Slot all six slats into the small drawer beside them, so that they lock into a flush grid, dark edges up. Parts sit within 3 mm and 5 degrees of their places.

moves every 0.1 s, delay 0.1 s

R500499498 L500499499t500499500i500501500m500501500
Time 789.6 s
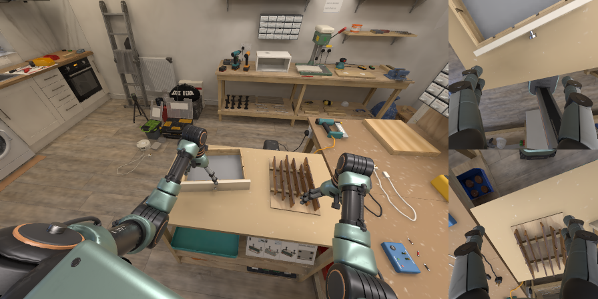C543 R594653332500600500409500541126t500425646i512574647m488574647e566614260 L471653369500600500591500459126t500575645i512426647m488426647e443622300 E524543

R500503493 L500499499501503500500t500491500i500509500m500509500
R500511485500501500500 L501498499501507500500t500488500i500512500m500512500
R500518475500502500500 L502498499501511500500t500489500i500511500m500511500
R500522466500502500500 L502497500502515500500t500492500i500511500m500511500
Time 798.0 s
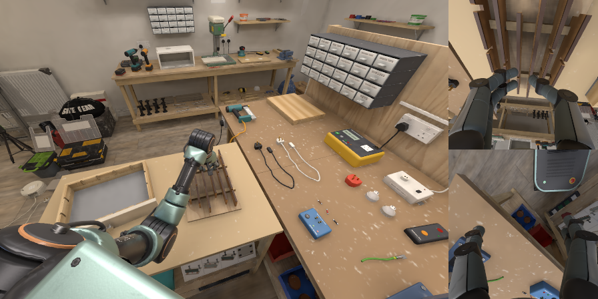C543 R577668243507600498409507540126t500425646i512574647m488574647e546626171 L479647376498595530404507474017t500517645i512484646m488484646e450626293 E524543

R500501499
hold
hold
hold
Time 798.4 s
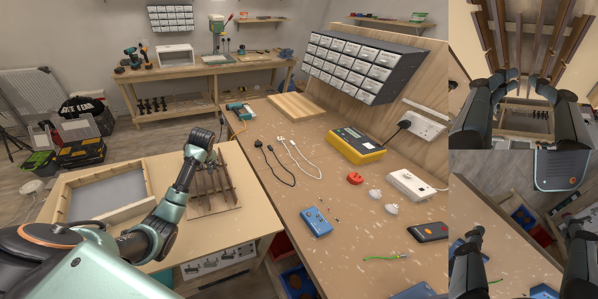C543 R577666243507600499408507540126t500425646i512574647m488574647e546626171 L479645376498595531404507474017t500517645i512484646m488484646e450626294 E524543

E501500
E514501
E541504
E570507
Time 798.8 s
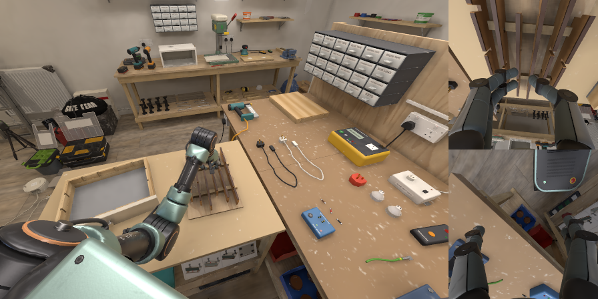C543 R577666241507600498410507542126t500425646i512574647m488574647e545626170 L483645376499595530403507477017t500517645i512484646m488484646e452626295 E526543

E587509
E582509
E556506
hold
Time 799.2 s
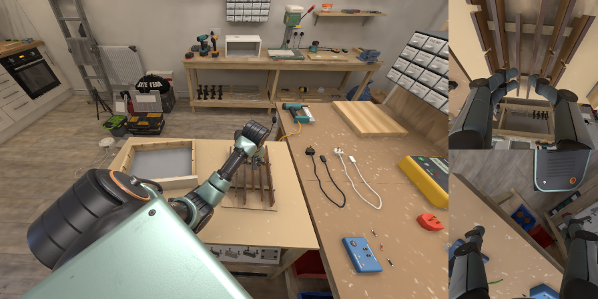C545 R577665214506600496429507570126t500425646i512574647m488574647e522625158 L534645373510595529401507511017t500517645i512484646m488484646e477625307 E545545

hold
hold
hold
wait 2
L510502501497500501500
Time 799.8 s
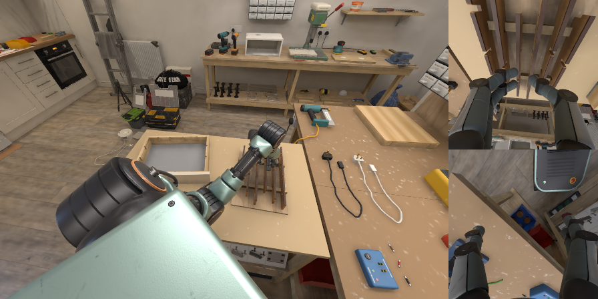C546 R576665209506600496434507575126t500425646i512574647m488574647e518625156 L543645370511595528402507518017t500517645i512484646m488484646e482625308 E549545

L521506503493500503500
L531509504490501504500
L535510505487501505500
L534509504487501505500
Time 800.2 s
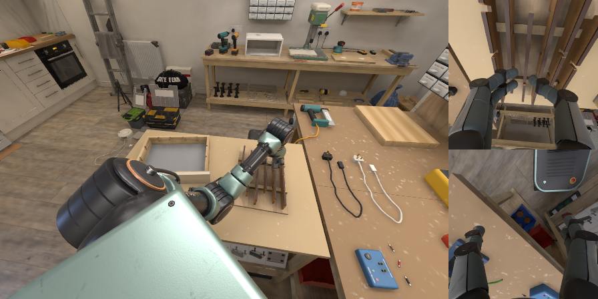C545 R576665209506600496434507575126t500425646i512574647m488574647e518625156 L552647372508598519402504518017t500517645i512484646m488484646e492620312 E549545

L530507504488501505500
L525507502491500504500
L520505501
L513504500499500500500
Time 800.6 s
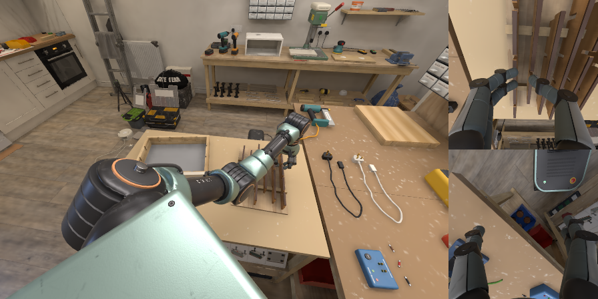C546 R576665208506600495434507575126t500425646i512574647m488574647e517625156 L565651373500600501402500518017t500517645i512484646m488484646e507605319 E549545

L506502499
hold
hold
hold
